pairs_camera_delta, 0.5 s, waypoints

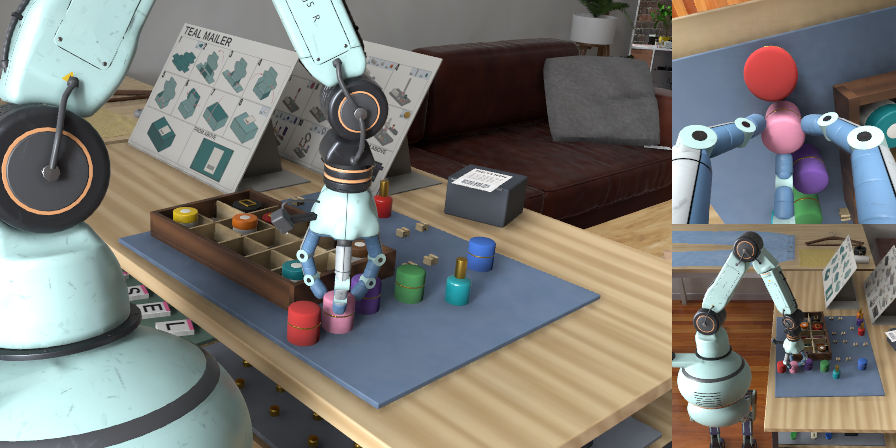R 4 90 1054, -6 93 37, -1 -37 93, 38, tips 0 -27 147, 23 13 146, -23 14 146. Base. Camera 518, 6 -93 -36

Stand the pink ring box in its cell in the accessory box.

position x=+0 y=-3 z=-1 rotation rx=-0.1 ry=-0.3 rz=-0.3 grip=-19 thumb thumb_x=+0 thumb_y=+16 thumb_z=-7 index index_x=-20 index_y=-11 index_z=-10 middle middle_x=+20 middle_y=-12 middle_z=-10 | base forward=+0 left=+0 turn_left=+0.0
